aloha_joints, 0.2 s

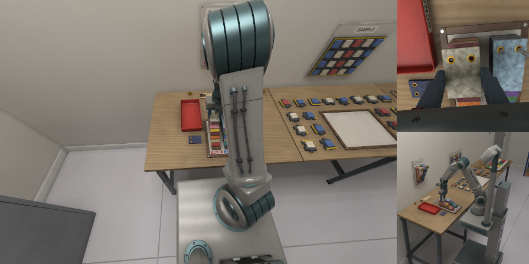R joints -26 24 -30 121 27 39 -22, 485 17 106, 3 7 -100, -2 -100 -7, 47. Torso joints 495. Base. Head -5 56. Camera -6 144 695, 56 -5 -83, -9 -100 0
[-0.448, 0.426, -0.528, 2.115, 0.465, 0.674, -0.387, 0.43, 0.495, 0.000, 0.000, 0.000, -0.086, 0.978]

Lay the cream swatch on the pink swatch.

[-0.444, 0.430, -0.525, 2.115, 0.468, 0.671, -0.391, 0.33, 0.495, 0.000, 0.000, 0.000, -0.086, 0.978]
